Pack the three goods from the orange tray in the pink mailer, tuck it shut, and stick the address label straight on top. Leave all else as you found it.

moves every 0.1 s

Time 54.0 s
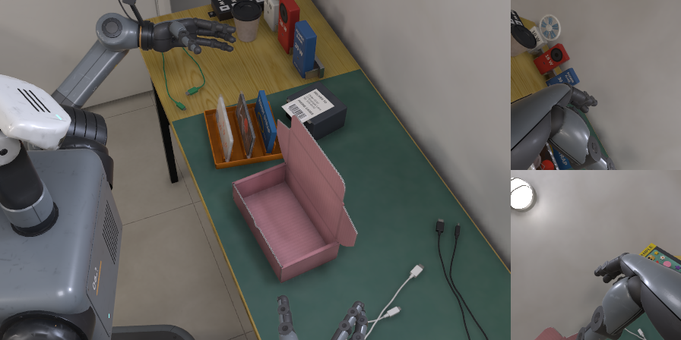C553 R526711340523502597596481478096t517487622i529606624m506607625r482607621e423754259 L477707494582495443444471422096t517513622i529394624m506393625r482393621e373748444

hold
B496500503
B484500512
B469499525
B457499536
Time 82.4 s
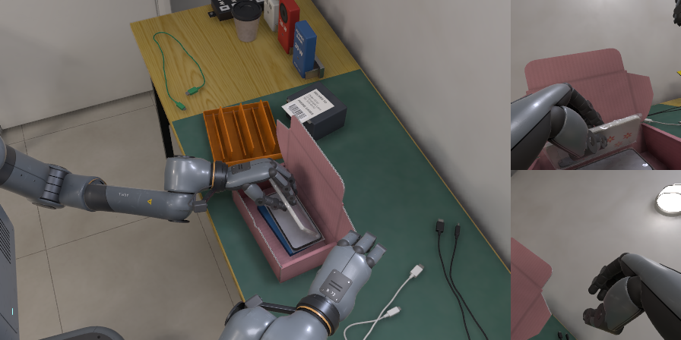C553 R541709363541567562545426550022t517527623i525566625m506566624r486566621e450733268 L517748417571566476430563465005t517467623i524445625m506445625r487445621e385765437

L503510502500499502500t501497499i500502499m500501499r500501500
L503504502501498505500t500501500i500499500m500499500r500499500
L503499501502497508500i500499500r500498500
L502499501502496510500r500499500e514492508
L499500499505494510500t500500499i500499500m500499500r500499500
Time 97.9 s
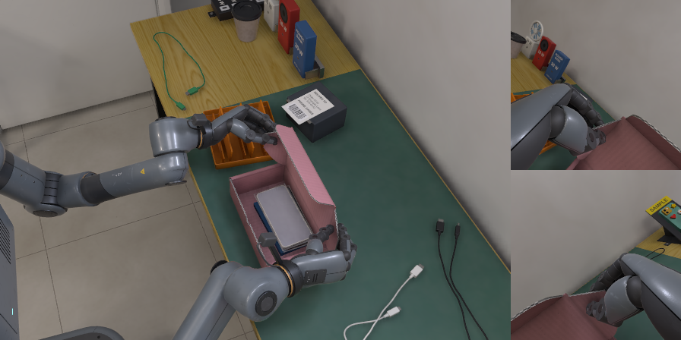C553 R538734390528534590596499471002t516537623i524554625m506556625r486558622e440758299 L509733448591534476474500403000t517461623i524445625m506447624r487448621e385767432

R490501507501509500500t501498500i500503500m500502500r500501500 L502501487499482499500e512499489
R490501507501507500500t501494500i501507500m500506500r500505500 L502500488500482499500e515497494
R490500507501505500500t501488500i501514500m500510500r499511500 L503500489500482499500e519495496
R491500506501503500500t501487500i501515499r499510499 L503500489500482499500e522493498
R493501506t500494500i501507499r499508498 L503500490500483499500r500503498e522491500
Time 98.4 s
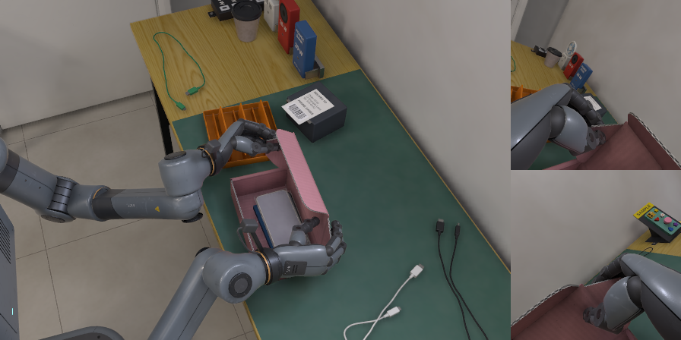C553 R533734393538532587592500460025t517526624i525568625m506566625r486569622e434762306 L510733443594532508508500400000t517461623i524446624m506446624r487446621e393765429

R495501506501500500500t499500500i500500499m500502500r500503498 L504500491500486499500e521490501
R497500505i500497500r500499499e500500500 L504500493500489499500e518491501
R497501504t500502500i500497500r500497500e502499496 L502500495500492500500r500501500e514493501
R495502501r500496501 L499501496e506496503
R493503499m500498499 L495502496500499500500e500499506
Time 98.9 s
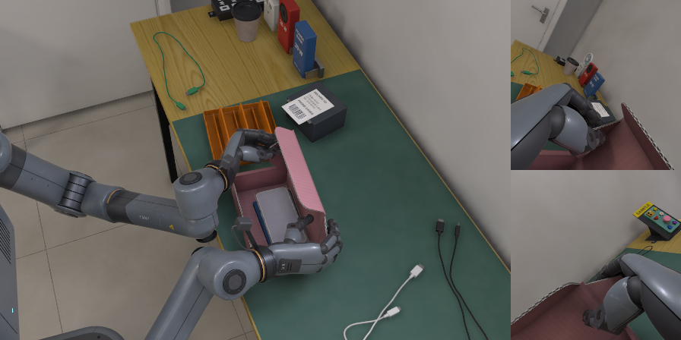C553 R531734394538531587592500460026t517526623i525567624m506569625r485569621e434763306 L511733441592531525527500404000t517461623i524445624m506446624r487447621e400761430

R490504498 L491505495e495502504
R488506496 L490507494e492504500
R488509495m500499500r500498499 L490508493e491504499
R488510494 L490510493
R489510495 L490512495
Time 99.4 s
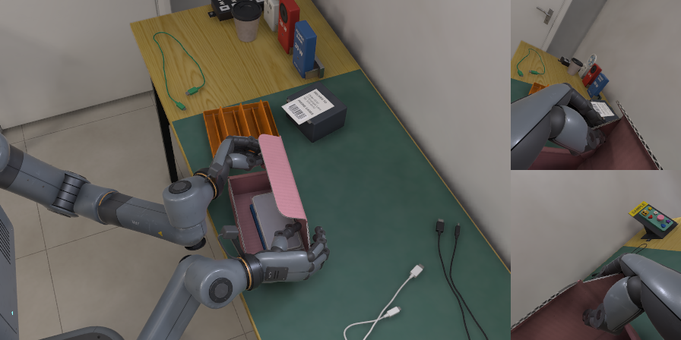C553 R525738391538531587592500460025t517526624i525567624m506567624r486568621e428765303 L505736438592530526527500404000t517461623i524445624m506446624r487447621e396763431

R490511495r500498500 L491513495
R491512495 L491514496
R492511494 L492515497499500502500
R494511494 L493515498
R496511494 L494514499
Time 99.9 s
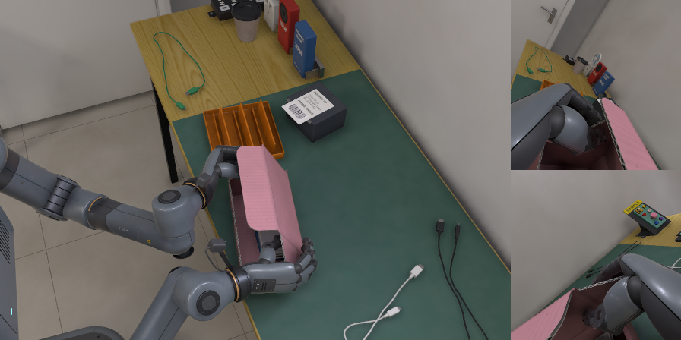C553 R520743389538531587592499460025t517525624i525567624m506567624r486568622e421768300 L500742436592530526527500404000t518460623i524445625m506446624r487447621e390766430

R498510495 L496512501
R500509495500500501500t500503500r500496499 L498509501e492503497
R501507497 L499507501e495503496
Rt501504499 Lt499494498i500504499e498502498
Rt501505499r500495498
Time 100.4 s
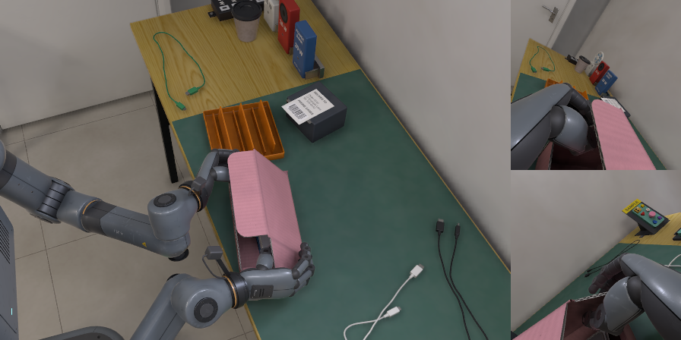C553 R519745387538530588592498461027t516524624i525567624m506567624r485569622e419768298 L498744437592530526527500404000t518461623i524445625m506446625r487448621e387767430

Rt501506499
R501504497t501503499i500503500m500503500r500498498
R497503490e497499490
R495500480t502502499i500503500m500503500r500498498
R500494470499500501500t502496499i501507500m500507500r500504499
R505488466497499501500t502491500i501510500m500511500r499510500
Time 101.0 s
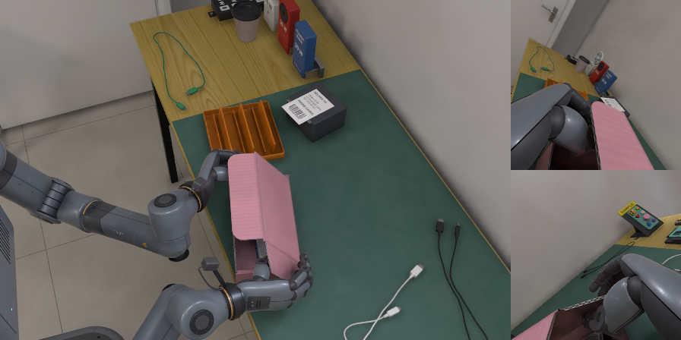C553 R518744379538531587592499461034t517521623i526572625m506571624r485570620e417768291 L498744436592530526527500404000t518461623i524446624m506445625r487447621e387767430

R504482476492497502500t502490500i501509500r499512500
R501478490486495502500t500492500r499508501e533479474
R499478501483494502500r500503501e539475481
R498481507483493503500 Lt498493498m500506497
R498482512484493503500
